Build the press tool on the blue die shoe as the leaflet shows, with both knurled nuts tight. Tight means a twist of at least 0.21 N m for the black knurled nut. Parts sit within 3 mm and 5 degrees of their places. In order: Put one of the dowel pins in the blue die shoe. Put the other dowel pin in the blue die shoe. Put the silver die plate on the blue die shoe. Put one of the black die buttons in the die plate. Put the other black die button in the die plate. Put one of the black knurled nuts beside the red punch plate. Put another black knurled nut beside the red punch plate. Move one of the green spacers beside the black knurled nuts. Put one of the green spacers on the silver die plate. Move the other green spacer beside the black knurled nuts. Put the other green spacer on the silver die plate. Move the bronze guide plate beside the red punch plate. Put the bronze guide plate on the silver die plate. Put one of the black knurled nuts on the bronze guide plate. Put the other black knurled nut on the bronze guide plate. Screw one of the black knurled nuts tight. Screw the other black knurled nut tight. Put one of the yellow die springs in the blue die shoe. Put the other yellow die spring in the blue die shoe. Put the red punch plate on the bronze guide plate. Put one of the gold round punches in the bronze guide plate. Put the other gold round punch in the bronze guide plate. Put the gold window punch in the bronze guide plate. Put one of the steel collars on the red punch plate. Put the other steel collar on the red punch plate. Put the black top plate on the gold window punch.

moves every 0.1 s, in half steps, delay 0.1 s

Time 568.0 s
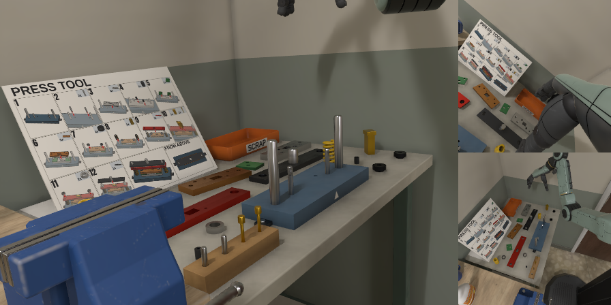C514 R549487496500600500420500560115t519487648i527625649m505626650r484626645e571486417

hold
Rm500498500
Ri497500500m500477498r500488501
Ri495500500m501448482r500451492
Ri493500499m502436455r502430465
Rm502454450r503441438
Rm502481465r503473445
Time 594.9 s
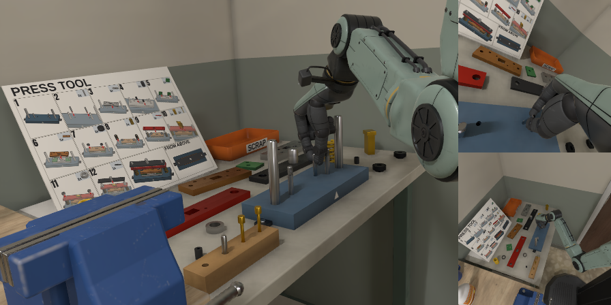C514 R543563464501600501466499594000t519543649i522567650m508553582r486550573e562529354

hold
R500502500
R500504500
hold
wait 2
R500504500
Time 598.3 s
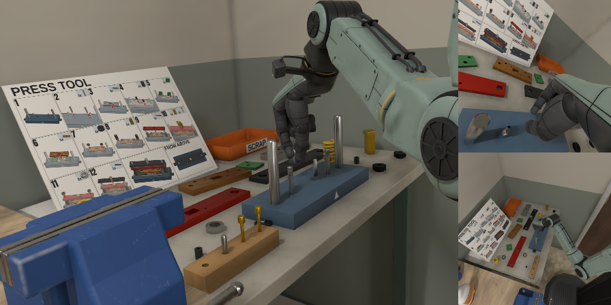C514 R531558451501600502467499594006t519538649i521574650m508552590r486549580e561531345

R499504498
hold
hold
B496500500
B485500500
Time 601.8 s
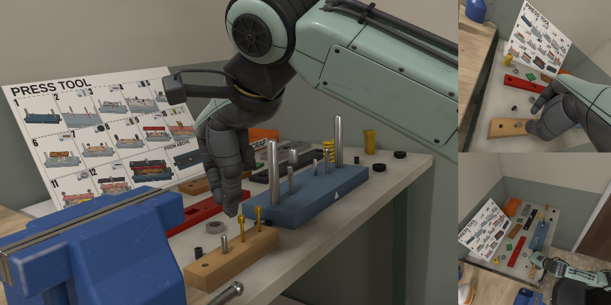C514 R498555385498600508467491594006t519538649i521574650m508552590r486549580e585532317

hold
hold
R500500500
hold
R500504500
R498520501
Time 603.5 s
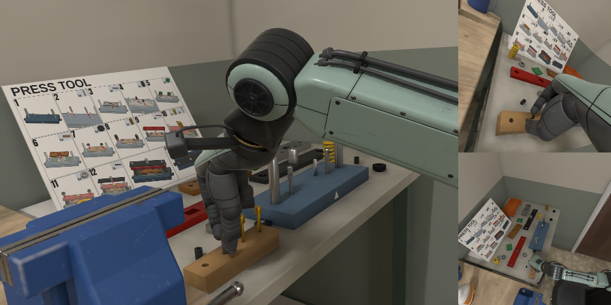C514 R497567385497600508467492594005t519539649i521574650m508552590r486549580e587532315

Rt500505500i500495500
Rt500505500i501495500
Rt500505500i501495500
Rt500502499i500498499
Rt500504498i500496498m500500497r500500497
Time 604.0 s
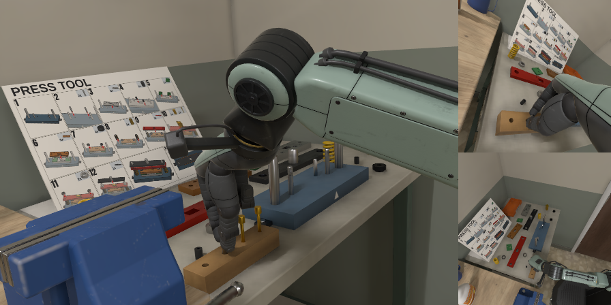C514 R497567385497600508467492594000t519545649i522569651m508552590r486549580e587532315

Rm500499496r500500496
Rt501506499i501494499
Rm500500496r500501497
hold
hold
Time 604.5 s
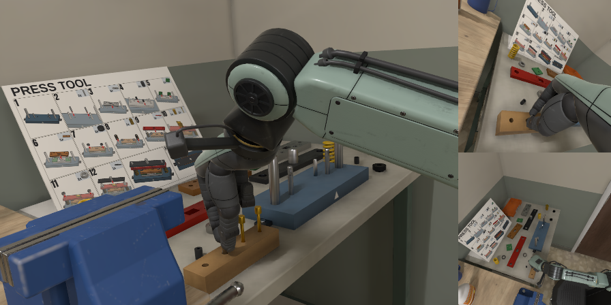C514 R497567385497600508467492594000t519545649i522568651m508552585r486549575e587532315

hold
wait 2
R500492500
R500480500
R500472500
R500468500
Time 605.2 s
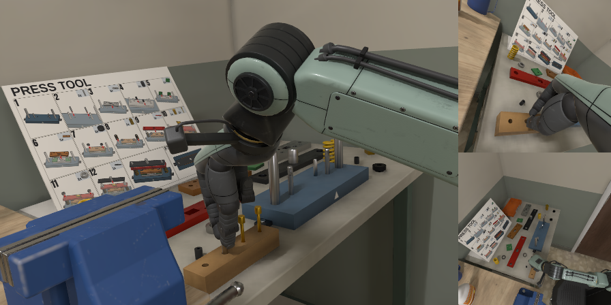C514 R497565385497600508467492594000t519545649i522568651m508552583r486550574e587532315

R500466500
R500466500
R500480500
hold
hold
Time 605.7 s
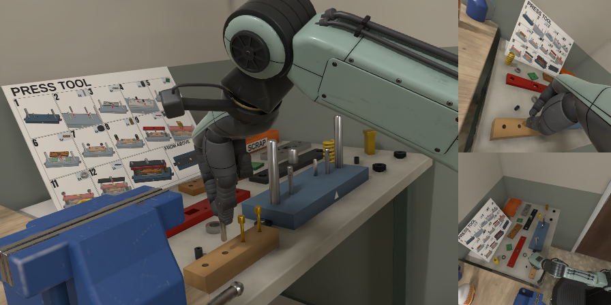C514 R497557385497600508467492594000t519545649i522568651m508552583r486550574e584532317

R501472502
R501442508498498501500
R501426528497490499500
R502424553497484497500
R503442576496478495500
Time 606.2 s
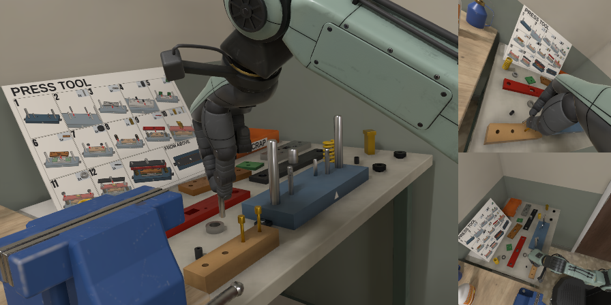C514 R497545389497600507462493592000t519545649i522568651m508552583r486550574e576532321

R505466591496472495500t503506498m500500499r500500499
R511482599495470498500
R518488601495468498500
R530490600497466499500
R544490597498466501500
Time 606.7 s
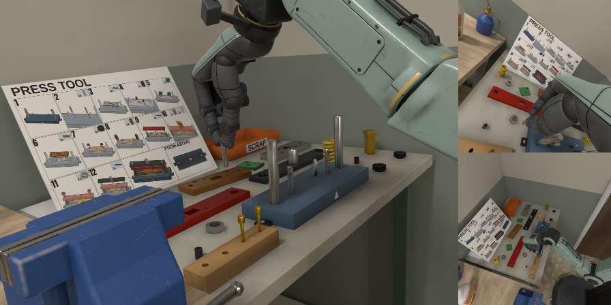C514 R499538412499600501440499580000t520546649i522568651m508552582r486550573e567529336

R560488588499466503500
R572488581499466503500
R580496573500468504500
R582506568502468504500
R570536555502474504500
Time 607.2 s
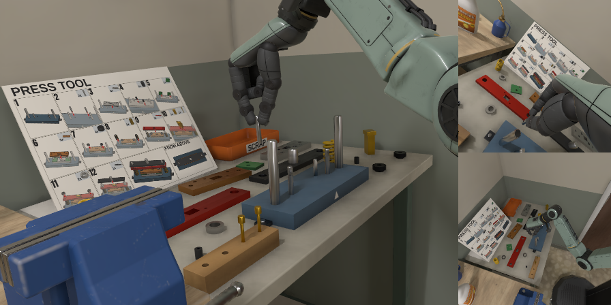C514 R515535436497600499417498556000t520546649i522568651m508552582r486550573e569524355

R549570540501482502500
R528586521500490500500t500505498
R509588507
R502574499502500499500
R499552498
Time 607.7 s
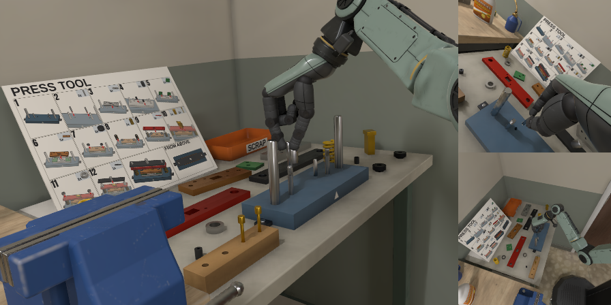C514 R527553446495600498410497543000t520545649i522568651m508552582r486550573e574523358

R499530498
R499514498
hold
hold
R498502501
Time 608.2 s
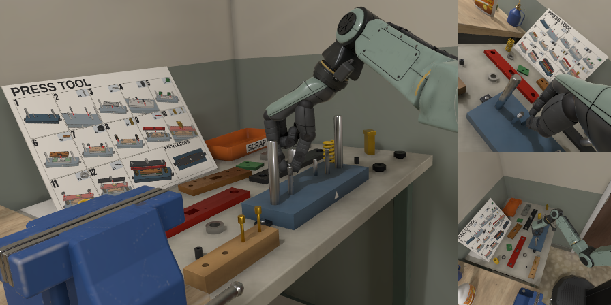C514 R527561445496600499410496543000t520545649i522568651m508552582r486550573e575524356

R497504503
R497502503
R498502501
hold
R500502500
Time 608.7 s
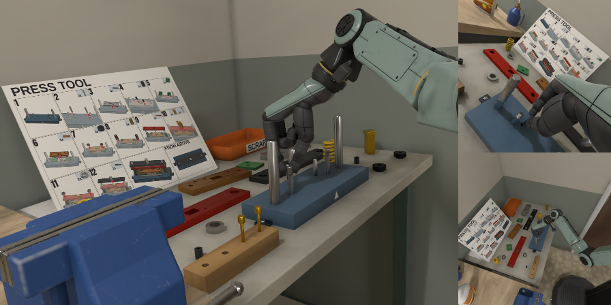C514 R527562446496600499410496543000t520545649i522568651m508552582r486550573e574524356

R500502500
R500502500
R500502500
R500502500
hold
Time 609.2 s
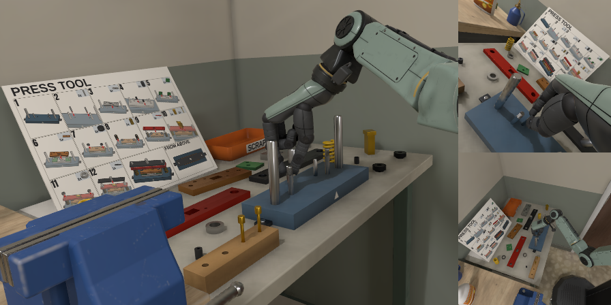C514 R527562446496600499410497543000t520545649i522568651m508552582r486550573e574524356

hold
R500502500
R500504500
hold
hold
hold
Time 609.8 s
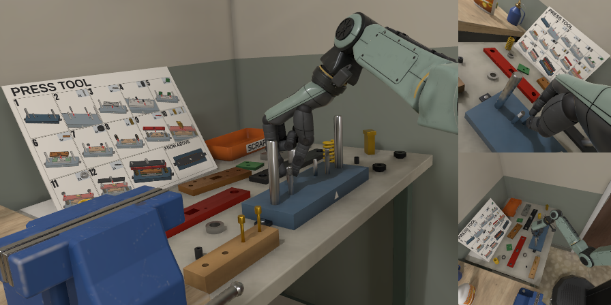C514 R527563446496600499410496543000t520545649i522568651m508552582r486550573e575524356

R500506500
R499510498
R499508498
hold
hold
Rt501504500i500496499
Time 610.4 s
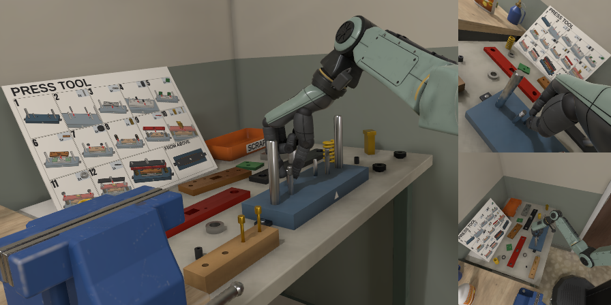C514 R527564446496600499410496543000t520545649i522568651m508552582r486550573e575525355

R500502500t500501500i500499500
Rt500500499i500501500
Rt500500499
Rt500499500i500501500
Rt500499500i500501500
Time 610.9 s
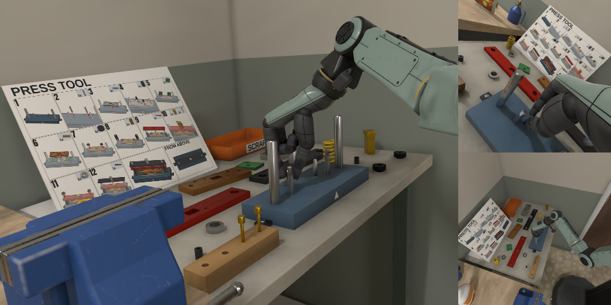C514 R527565446496600499410496543000t519544649i522569651m508552582r486550573e575525355

Rt500497500i499503500
Rt500495500i499505500m500500502r500500502
Rm500500503r500499504
Rt500498500r500499505
Ri500501499m500500503
Rr500500502
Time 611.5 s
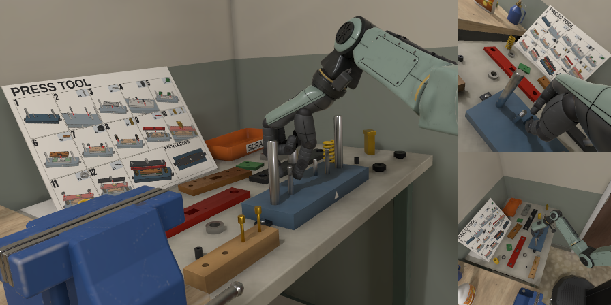C514 R527564446496600499410496543005t519539649i521574651m508552585r486549577e575525355

R500498500m499500503
R500488500m499500503r500500501
R500476500
R500474500m500500501
R500478500
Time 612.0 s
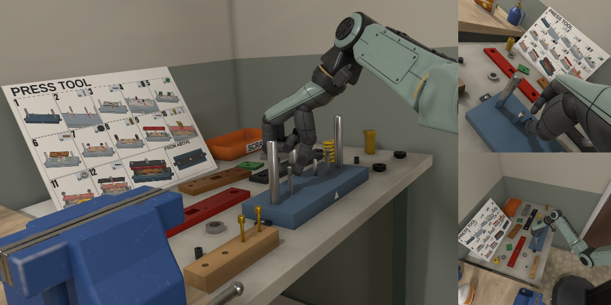C514 R527561446496600499410496543005t519539649i521574650m508552590r486549579e574524356

R500488500
hold
hold
hold
Rt500494501i500507502m500500505
Rt500479503i499524503m499503522
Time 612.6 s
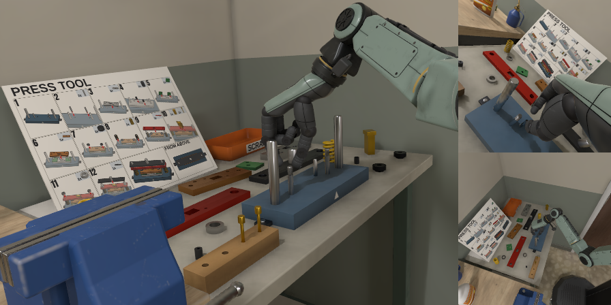C514 R527559446496600499410496543007t519538649i521576650m508552591r486549580e574524356

Rt500462502i505537502m498528549
Rt500458498i508538498m500564552
Rt500469495i507525496m501561533
Ri506514497m502543510
Rm501519500
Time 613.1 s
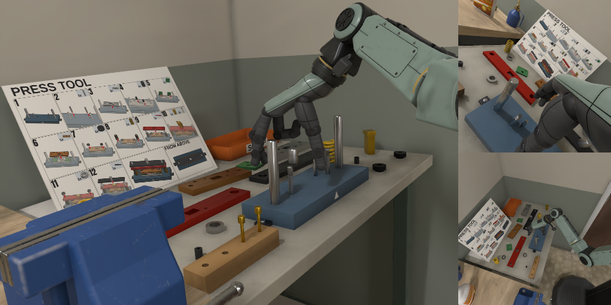C514 R527559446496600499410496543111t519489648i529623650m507617650r486549580e574524356

hold
hold
hold
R500482500t500509502i500494501m500497500
R500466500t500512502i500491501m500493500
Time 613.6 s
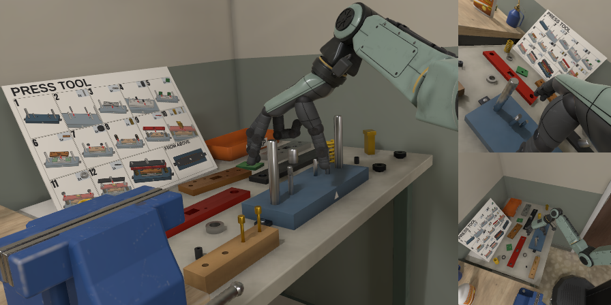C514 R527558446496600499410496543115t519489647i531624650m508625650r486549580e574524357

R500464500t500514501i500489500m500490500
R500472500t500512500i500490500m500489500
R500486500t500510500i500490500m500489500
R500496500i500490500m500489500
Rt500507500i500490500m500489500
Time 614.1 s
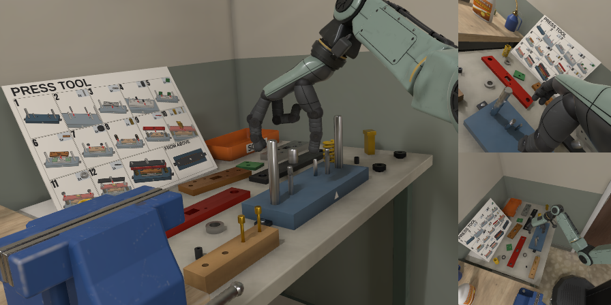C514 R527552446496600499410496543082t519507649i531608650m508610650r486549580e574523358

Ri500495500m500495500
Ri500496500m500495500
Rt500501500i500499500m500499500
R499500498500498500500i500499500
Rm501500500 B500500499
R497500499t500503500i500498500m500498500r500500498 B500500497
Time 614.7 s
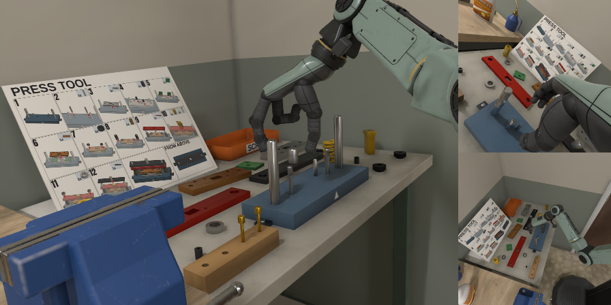C514 R527551446496600499409496542069t519512649i531600650m508601650r486549580e574523358

R497500499t500501500i500499500m500499500r500500501 B500500496
R495500498t500502500i500499500m500499500r500500501 B500500495
R492500497t500499500m500499500r500500501 B500500494
R491500495500498500500 B500500493
R489500494 B500500492
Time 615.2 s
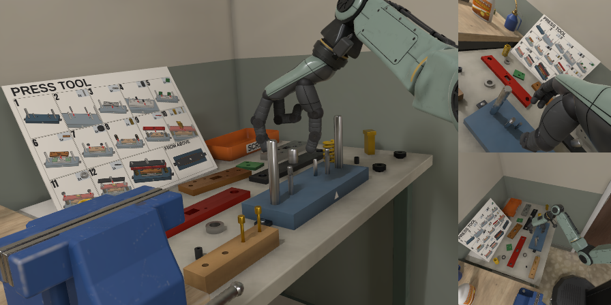C514 R528552446496600499410497543066t519514649i531598650m508600650r486549580e574523359

R487500495500496500500 B500500491
R486498493 B500500490
R484498492500496500500 B500500489
R481500491 B500500489
R478500489501496502500 B500500488
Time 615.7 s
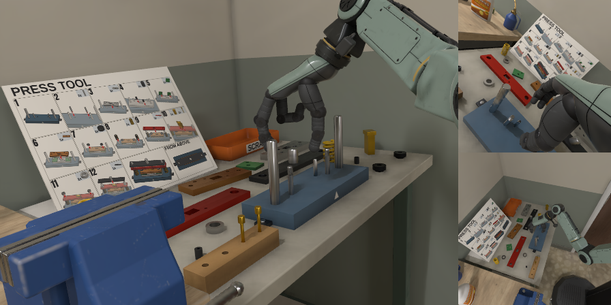C514 R529551447496600499410497544066t519513649i531598650m508599650r486549580e575523359

R478500488501496502500 B500500487
R478500489500496500500 B500500486
R476500488498494501500 B500500485
R473500487498494501500 B500500484
R471500486500494500500 B500500483
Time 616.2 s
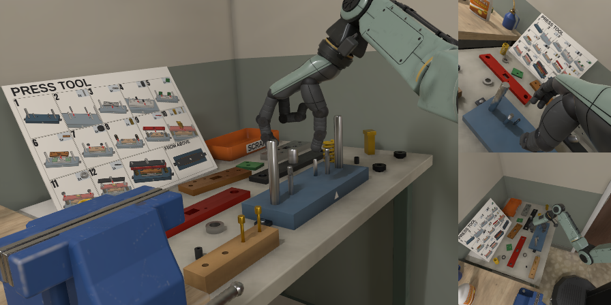C514 R530551447495600499410496544066t519513649i531598650m508599650r486549580e576524359

R471500486500494500500 B500500482
R468500485500494500500 B500500482
R467500483500494500500 B500500481
R465500482500492500500 B500500480
R465500482500492500500 B500500480
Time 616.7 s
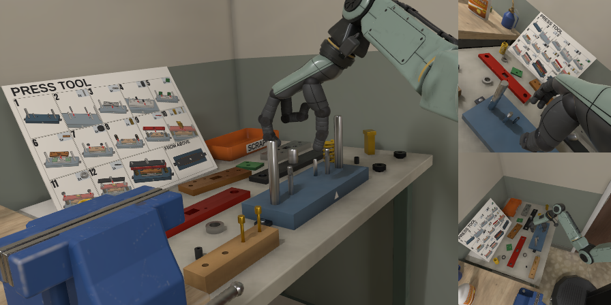C514 R531551448496600499411497545066t519513649i531598650m508599650r486549580e577524360

R463500483501492502500 B500500480
R460500482501492502500 B500500479
R459498480500492500500 B500500478
R460498482500492500500 B500500477
R457500481500492500500 B500500477
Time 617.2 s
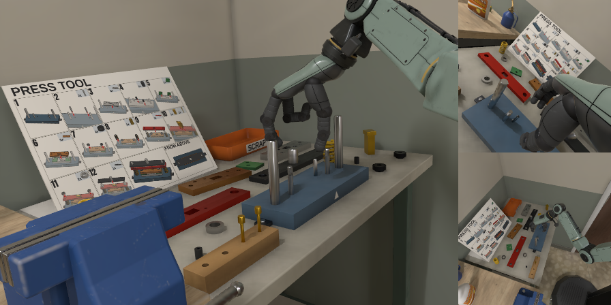C514 R532551448496600499411496546066t519513649i531598650m508599650r486549580e578524360

R457500481498492501500 B500500477
R455500480498490501500 B500500477
R454500478501490502500 B500500476
R454500478501490502500 B500500476
R454500478500490500500 B500500476
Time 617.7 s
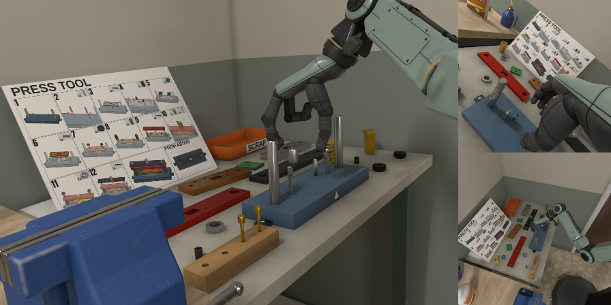C514 R533551449496600499411496546066t519513649i531598650m508599650r486549580e579524360

R454500478500492500500 B500500476
R454500478500492500500 B500500475
R452500479500490500500 B500500475
R452500479499490503500 B500500475
R452500479499490503500 B500500475
